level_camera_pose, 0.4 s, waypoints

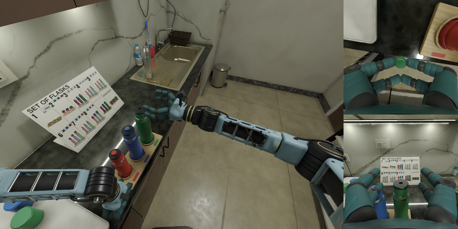R -72 371 404, -92 0 40, 40 0 92, 82, tips 19 -49 131, 19 49 131, -19 48 131, -19 -49 131. L -191 619 116, 0 100 0, 22 0 98, 15, tips 19 15 109, 19 -16 109, -19 -6 108, -19 7 108. Base. Camera 1545, 0 74 68, 100 0 0
R482593351408500540540500592082t500500500i500500500m500500500r500500500 L452655279500600500522500598015t500500500i500500500m500500500r500500500 B500500500

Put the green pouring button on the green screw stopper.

Ri500501500 L460629297500600500529500596000t500497499i500504498m500502498r500497498
